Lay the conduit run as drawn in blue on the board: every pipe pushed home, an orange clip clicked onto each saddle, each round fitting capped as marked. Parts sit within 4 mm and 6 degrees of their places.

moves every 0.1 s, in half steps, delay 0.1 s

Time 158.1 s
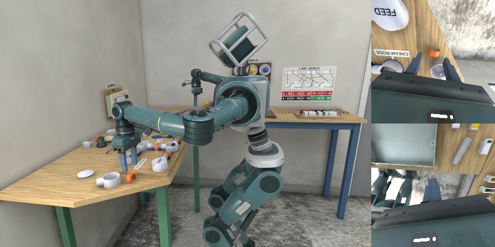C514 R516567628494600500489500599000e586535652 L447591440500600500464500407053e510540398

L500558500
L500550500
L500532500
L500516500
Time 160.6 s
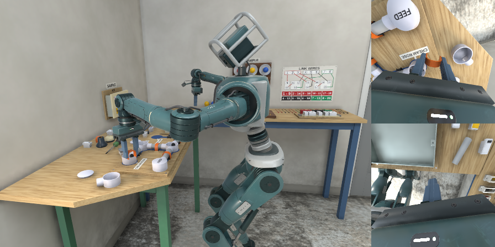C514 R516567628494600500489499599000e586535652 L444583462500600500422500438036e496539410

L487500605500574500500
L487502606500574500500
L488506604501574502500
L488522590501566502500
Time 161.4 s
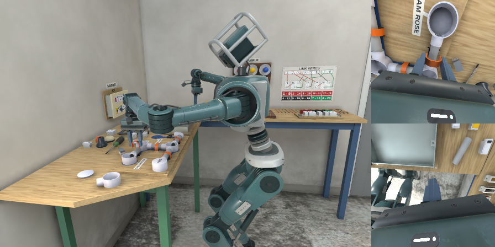C514 R515568628494600500489500599000e586535652 L441591497500600500402500521036e481543432

hold
L500502500
hold
L500500500
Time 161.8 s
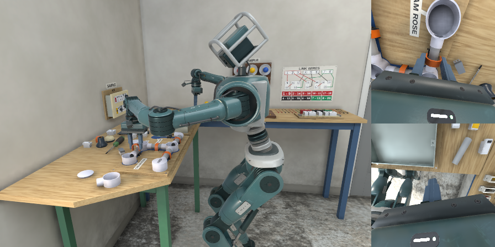C514 R516567628494600500489500599000e586535652 L441592497499600500402499521036e481543432

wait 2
L502504499510500506500
L502508499522500514500
L504510498523500515500
L502510499520502513500
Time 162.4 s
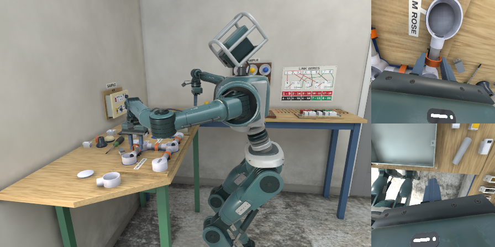C514 R516567628494600500489500599000e586535652 L441593497493599511403491520036e485545425

L497508504517502507500
L494504501515502499500
L496504500510502488500
L496508500506500481500
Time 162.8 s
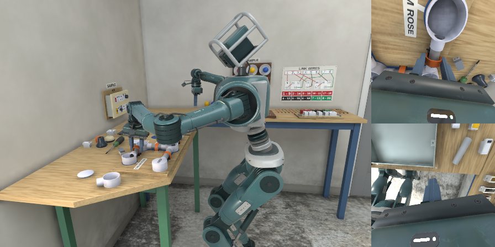C514 R516567628494600500489500599000e586535652 L441595497491597522403487520036e487547422

L496512502502500481500
L497516499498500483500
L497512495496500491500
L498506492491500500500
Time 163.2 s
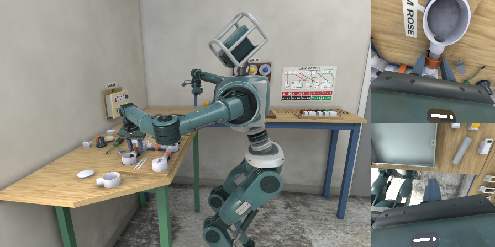C514 R516567628494600500489500599000e586535652 L441597497505597523402500520036e485548425

L500502496480500505500e488484517
L498504496470500506500
L499512498469500504500
L501520502475500503500
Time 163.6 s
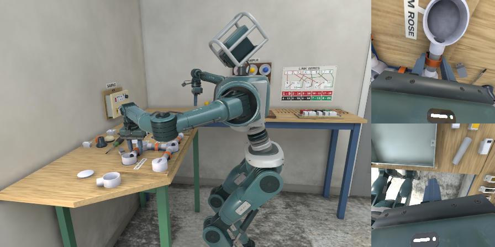C514 R516567628494600500489500599000e587535652 L441598497501600508402500521036e482545430

L501526502486500503500
L500532500
L500534500
hold
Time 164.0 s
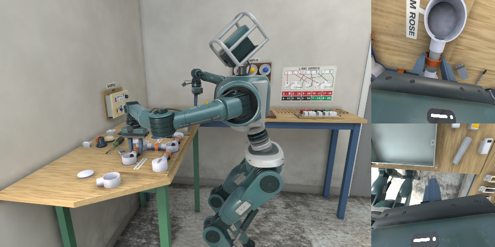C514 R516567628493600500489500599000e587535652 L441598497499600500402499521036e481545433

hold
L500538500
L500542500
L500546500
L500548500
hold
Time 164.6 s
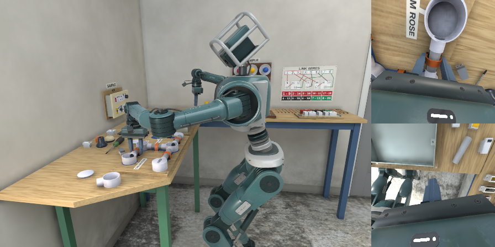C514 R516567628493600500489499599000e587535652 L441598497499600500402499521036e481545433

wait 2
L500528500
L500510500
L500504500
L498500501498500501514
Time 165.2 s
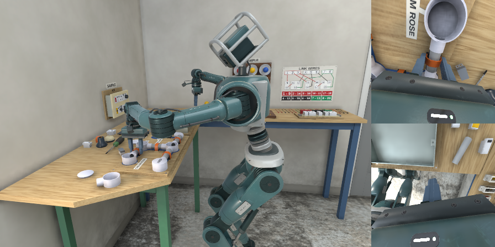C514 R516568628494600500489500599000e586535652 L441598497499600500402500521036e481545432

hold
hold
L500500500499500498500
hold
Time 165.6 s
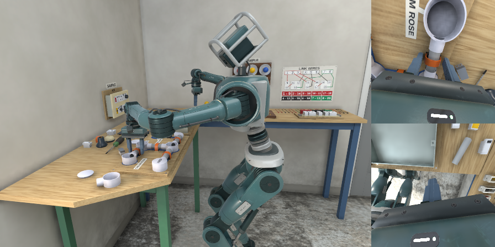C514 R515567628494600500489500599000e586535652 L440598497499600499402499521050e481545433

hold
R498502514499510503539 L500484500
R493502532499524507500 L500466500
R488504557500544513500 L505450496500506500500
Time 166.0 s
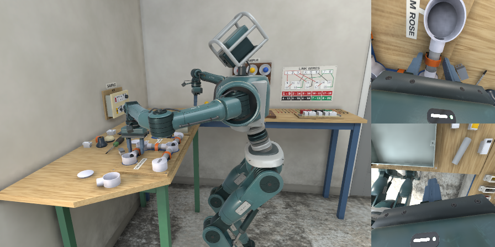C514 R515567630492600500495500600007e588535652 L440596497500600499402500521050e480543433

R485508574502558517500 L510444484500516500500
R483522584505564520500 L525444459498540501500
R485540583507562519500e529518490 L541452433498564501500
R491564555506542513500e524518490 L551462422500576500500
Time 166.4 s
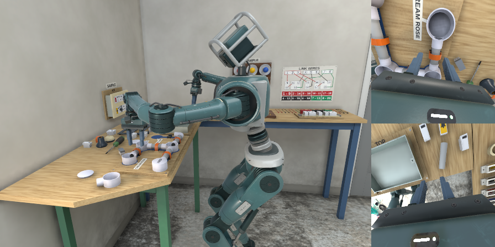C514 R512571646481598507536500593039e595538651 L444584491499600498409499541050e484539425

R496578524503520505500e519516493 L554470418497580499500
R498566505501506502500e512506497 L552474419497580499500
R500544500 L552476419498580501500
R500522500 L551476417498580501500
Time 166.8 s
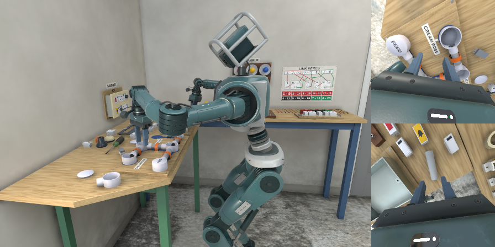C514 R511585651479597512549500587039e597540650 L455577474497600498447500584050e497536408

L554476418498580501500
L553478421500580500500
L553478421500580500500
L549478423498576501500
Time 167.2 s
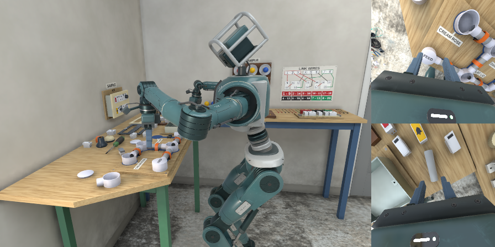C514 R511586651479597512549500587039e597540650 L466572456495600500503500600050e515536395

L545478429498572501500
L534484448500556500500
L524490466500536500500
L510496484500516500500
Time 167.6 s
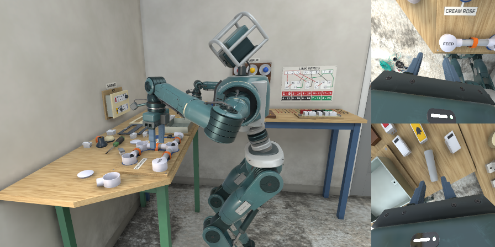C514 R511586651478597512549500587039e597540650 L475568442494600502547501588050e529535389

hold
L499500498499500498500
L500500500
L500500500500500500500
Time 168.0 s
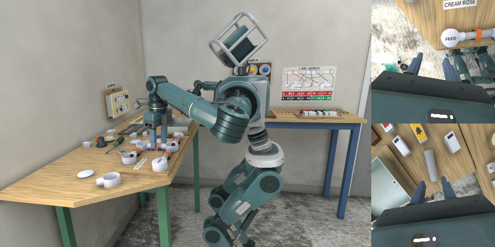C514 R511586651479597512549500587039e597540650 L475568441495600502551501586050e530535389

hold
hold
R500516500
R500534500
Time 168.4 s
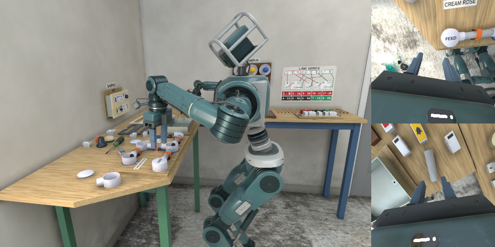C514 R511587651478597512549500587039e597540650 L475568441495600502551501586050e530535389

R500552500
R500562500
R500554500501500502500
R500536500
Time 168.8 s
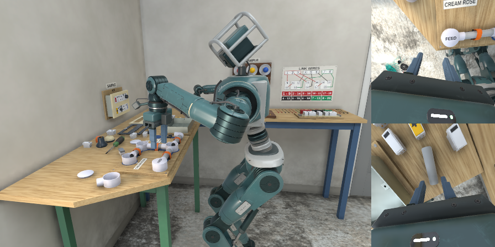C514 R511598651479597512549500587039e597540650 L475568441495600502551501586050e530535389

R502516499
R500504500
hold
R500500500500500500461
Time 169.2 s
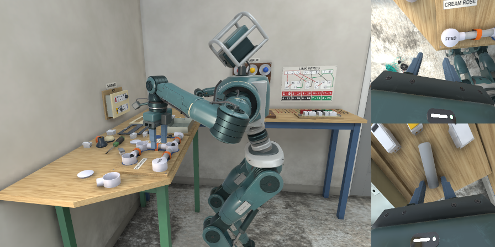C514 R511601651478597512549500587039e598540650 L475568441495600502551501586050e530535389

hold
hold
hold
hold
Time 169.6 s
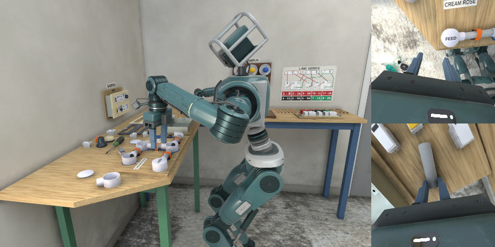C514 R511601651478597512549500587023e598540650 L475568441495600502551501586050e530535389

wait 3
R500482500 L503500516500498500460
R498460496500502500500 L507500537500498500460
R490434485500514500500 L512500565499496498460
R481420469500528500500 L516502588499492498464
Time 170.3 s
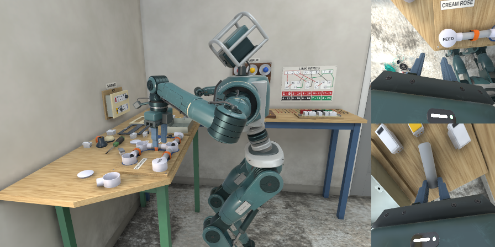C514 R511595650478597512551500586023e597539650 L476568446495600502550501587032e524535391

R467436447502550499500 L520502599499492498500e424494535
R456460428502568499500 L521500603499492498500e416488546
R451482417500578500500 L520500604500490500500e412490556
R450494415500580500500 L519500602502490499500e414490566
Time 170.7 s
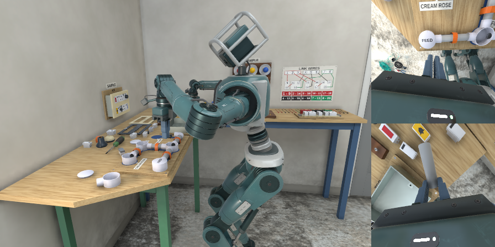C514 R503583638485597521581500559023e578534653 L481568468496600501545501590000e506533401

R452500415500580500500e372462489 L520498604501492497500e414486575
R452500415498580501500e375462476 L520500604501492497500
R451500413498580501500e382470469 L520500604502490499500
R453502412498578501500e386482458 L521500601500490500500
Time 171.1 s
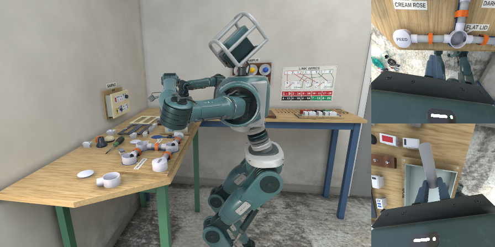C514 R493583619500597525600499504023e551526648 L486568490497600501539501592000e489530419

R452500410501578502500e393484450 L521500603499492498500
R450500411499578503500e405490446 L520502604501492497500
R452500410499580503500e414492442 L520500604502490499500
R452500410499580503500 L520498604502490499500
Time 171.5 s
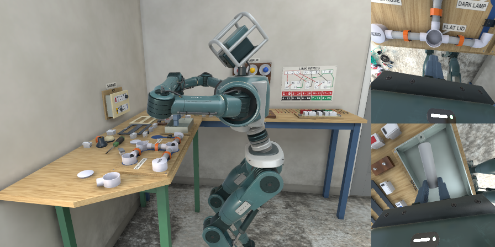C514 R482583600513597520585500448023e529524636 L490568513498600500532501595000e478527442

R450500411501578502500 L521500603502492499500
R449500409498578501500 L521502603502492499500
R451502408499578503500 L521506603502492499500
R450502411501578502500 L520514599502492499500
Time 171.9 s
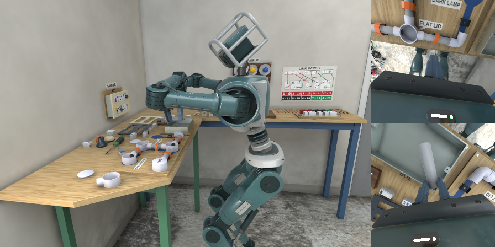C514 R471583580522597509542499409023e515525622 L495568535499600500526500597000e475525466

R449506409501578502500 L517536590502492499500
R449512414499574503500 L514560573502494499500
R464534440499552503500 L508582543
R483554470501526502500 L501594515
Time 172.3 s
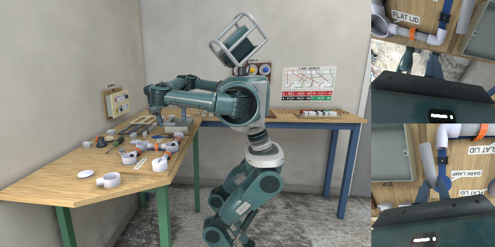C514 R461586562523597497489499401023e506528610 L499578553500600500521500598000e476530481

R495554489500510500500 L498590501
R497542499 L499574498
R499522503 L500554500
R501508502 L500538500
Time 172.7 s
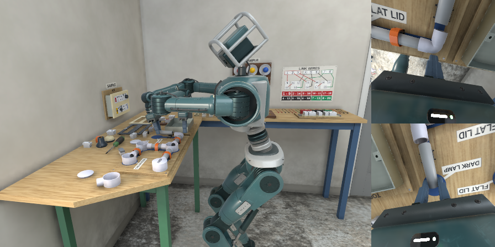C514 R460596559523597495481500402023e505532609 L499595553500600501521499598000e476538481

L500520500
hold
hold
hold
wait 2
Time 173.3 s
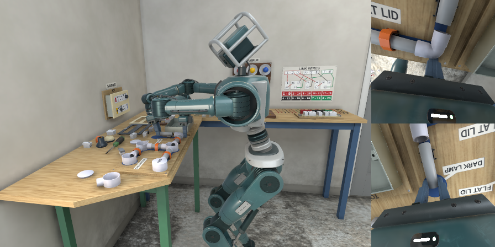C514 R460596559522597495482499402023e505532609 L499599553500600501521499598000e476540481

hold
R500504500501500502500 L497500499500498500500
R502510499 L496500500
R505508497 L496500500
R508504498 L496500500
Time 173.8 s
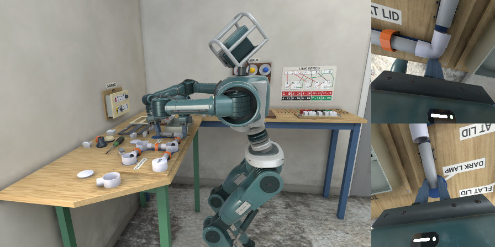C514 R460597559522597496482500402023e506533609 L499599553500600501520499598000e476540480

R513500498 L496500500
R514500497 L496500502
R518500496 L492500502
R525500492 L484500503
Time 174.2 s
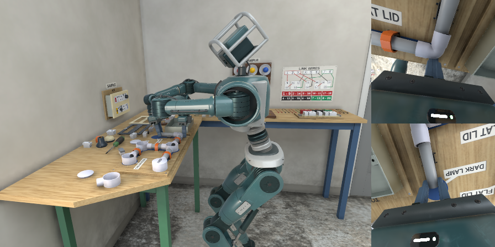C514 R462597559520598496481500402023e507532611 L499599553501600501521499598000e476540480

R525502492 L479500503
hold
hold
R525508492 L469498504
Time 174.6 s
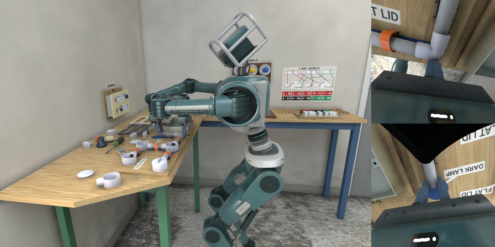C514 R462596559518598495479499402023e507531612 L499599554502600500521499598000e476540480

R527508491 L461498506
R529508490 L457498508
R533508490 L458498505
hold
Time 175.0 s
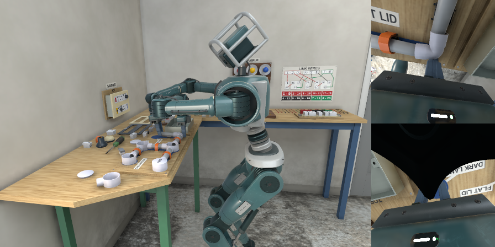C514 R462596559516599495478499403023e508531613 L498599554504600500522499598000e476540481

hold
hold
R522512491 L479498499
R510512493 L496498495
R496510497 L502500495
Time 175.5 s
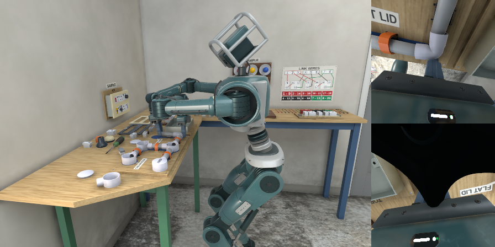C514 R462597559519598495479499402023e507532611 L498599554503600500521499598000e476540480

R479502503 L507500496
R481500503
hold
hold
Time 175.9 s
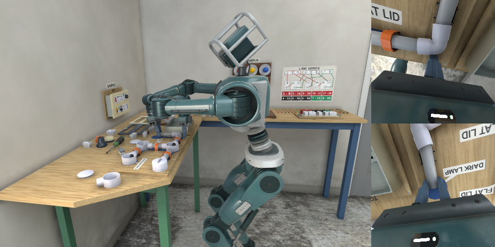C514 R461597559523597496482500402023e505533609 L499598553500600501520499598000e476540480

hold
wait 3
R498500501
R503500501
R506502499500500504500 L498500501
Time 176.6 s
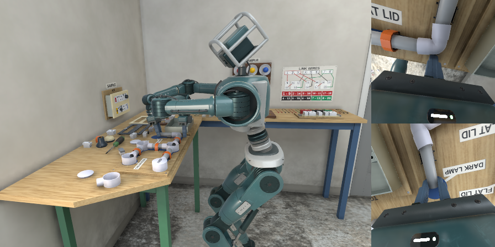C514 R461597559522597495482500402023e506533609 L498599553500600501520499598000e476540480

R509502500e504490507 L498500501
R511502499 L498500501
R511502499501498502500 L496500500
hold
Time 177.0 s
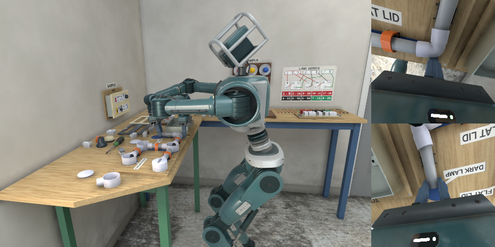C514 R463597559521598495482499402023e507531611 L498599554500600501520499598000e476540480

R504502498501500502500
L498500501
R502504499
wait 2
R502504499500496500500
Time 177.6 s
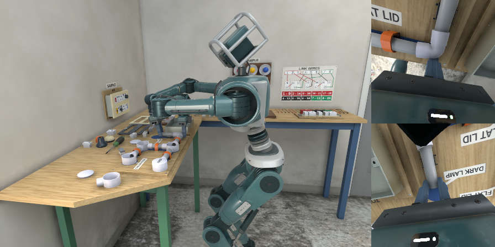C514 R463597559520598496482500402023e507531611 L498599554500600501520499598000e476540480

R502504499500492500500
R505502497 L494500501
R511502499 L491500500
R515504499 L487500502
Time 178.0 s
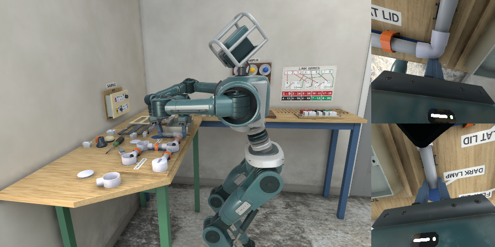C514 R463597559520598496485500401023e507531611 L498599554500600501521499598000e476540480

R517504498 L484500503
R513504496
L487500502
hold
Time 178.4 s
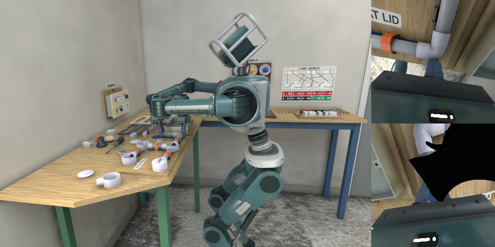C514 R465597558520598497485500401023e507531612 L497599554501600501521499598000e476540480

hold
R508504498499502498500 L494500501
R510504497499506498500 L496500500
R510504497499508498500 L497500499
R509504496499508498500 L498500501
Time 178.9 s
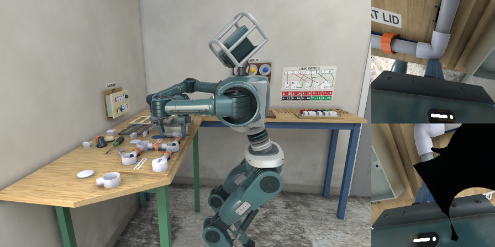C514 R465597559520598496483500401023e508531613 L498599554501600501520499598000e476540480

R511504495 L492500502
R514504493 L487500504
R519504493499500498500 L480500505
R521504492 L477500507
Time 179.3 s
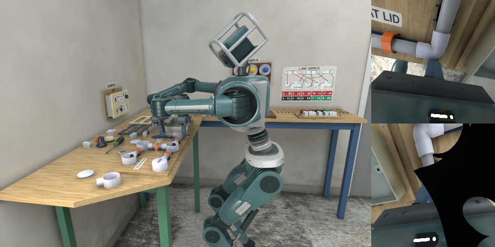C514 R466597559519598496481499402023e508530614 L498599553501600500521500598000e476540480

R522506491 L476498505
R522508491499498494500
hold
L476498505501498506500
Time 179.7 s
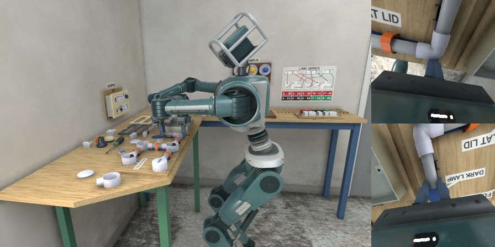C514 R466597559517598496481499402023e508530614 L498599554503600500521499598000e476540480

hold
hold
R514508493 L484498503
R508508494499502494500 L490498503
